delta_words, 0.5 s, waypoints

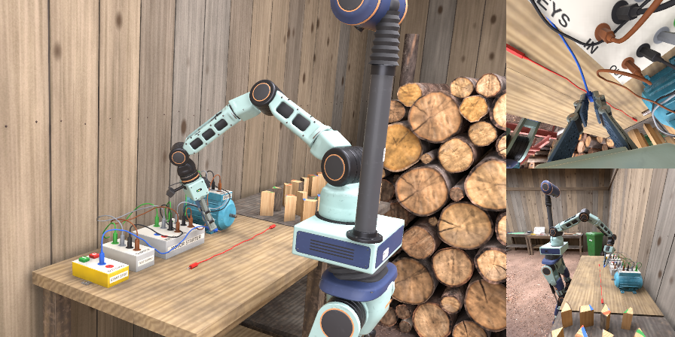R -116 545 1747, 39 90 20, -45 0 89, 13. Base. Camera 646, 1 19 98, 100 -6 0

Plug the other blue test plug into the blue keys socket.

R left 41 up 42 near 35 tipnear 6 cw 24 tipleft 24 close 7 B500500500
